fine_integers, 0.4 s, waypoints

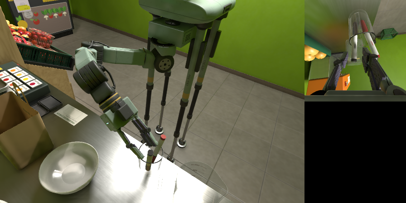R 740 271 141, -3 75 -66, -99 7 12, 40. Camera 1001 444 580, -65 -40 -65, -57 82 7
73969,27136,14064,-16326,18481,8628,3961

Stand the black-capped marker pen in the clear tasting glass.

71755,21922,19174,-16355,18487,8608,7044
